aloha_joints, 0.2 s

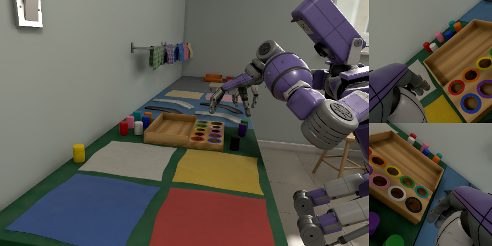R joints 126 45 -73 134 64 -95 76, 472 -88 119, 0 0 -100, 99 13 0, 57, tips 15 12 125, 21 84 126, 4 84 125, -12 83 122. L joints 107 64 -42 126 69 -97 50, 503 247 160, 0 0 -100, -100 0 0, 96, tips 15 12 123, 21 -106 124, 4 -106 125, -12 -107 122. Torso joints 237. Base. Camera 420 1154 385, 25 -92 -29, -96 -27 6
[1.867, 1.119, -0.727, 2.196, 1.197, -1.701, 0.877, 1.00, 0.015, 0.012, 0.123, 0.021, -0.106, 0.124, 0.004, -0.106, 0.125, -0.012, -0.107, 0.122, 2.202, 0.794, -1.270, 2.335, 1.114, -1.661, 1.326, 0.59, 0.015, 0.012, 0.125, 0.021, 0.084, 0.126, 0.004, 0.084, 0.125, -0.012, 0.083, 0.122, 0.237, 0.000, 0.000, 0.000]

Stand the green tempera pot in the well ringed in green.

[1.867, 1.119, -0.727, 2.196, 1.197, -1.701, 0.877, 1.00, 0.015, 0.012, 0.123, 0.021, -0.106, 0.124, 0.004, -0.106, 0.125, -0.012, -0.107, 0.122, 2.174, 0.753, -1.295, 2.341, 1.069, -1.649, 1.338, 0.50, 0.015, 0.011, 0.125, 0.021, 0.083, 0.126, 0.004, 0.083, 0.125, -0.012, 0.083, 0.122, 0.237, 0.000, 0.000, 0.000]
